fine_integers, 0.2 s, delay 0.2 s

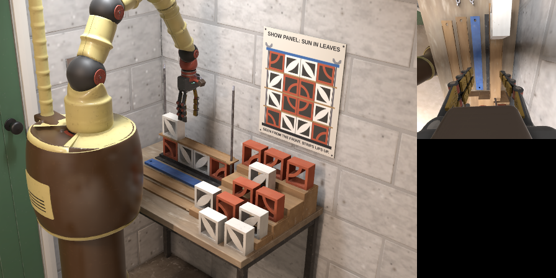R 620 166 292, 1 0 -100, 100 9 1, 69. Base. Camera -917 -1638 1255, 61 67 -41, 74 -67 1
62018,16578,29234,21168,23168,152,6864,0,0,0

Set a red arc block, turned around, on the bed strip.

59812,6401,29638,21074,23264,0,6865,20,-6,-1
